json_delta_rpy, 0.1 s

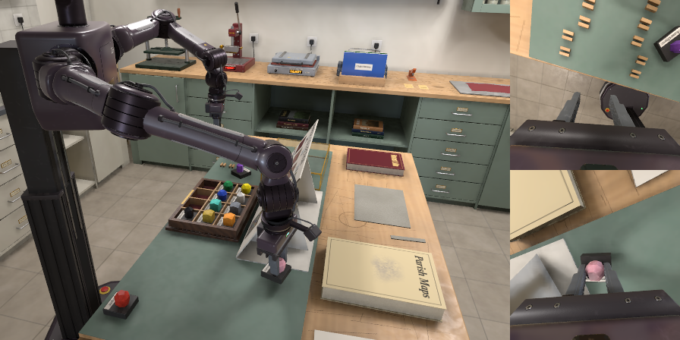R 574 -476 75, 9 12 -99, -59 -79 -15, 30. L 452 289 123, 0 0 -100, -15 -99 0, 50. Base. Camera 426 -1159 673, 11 89 -45, 99 -11 2

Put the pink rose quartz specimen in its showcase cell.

{"right": {"position": {"x": -25.8, "y": 5.8, "z": 5.7}, "rotation": {"roll": -0.3, "pitch": 0.1, "yaw": 3.9}, "grip": 0.00}, "left": {"position": {"x": -0.5, "y": -0.3, "z": 0.3}}}
